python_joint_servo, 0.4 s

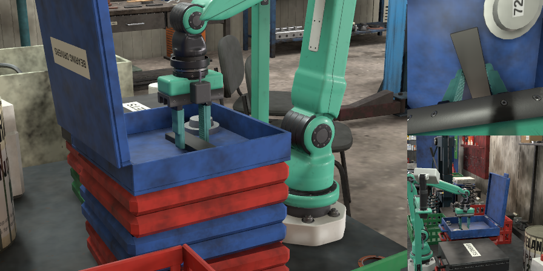R joints -2 -15 125 70 89, 268 9 247, 0 0 -100, -100 -6 0, 40. Camera 752 1006 601, -43 -85 -30, -89 46 -2
arm.servo_j([-0.034, -0.266, 2.185, 1.224, 1.545])
arm.gripper.move(0.040)

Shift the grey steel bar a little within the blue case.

arm.gripper.move(0.055)
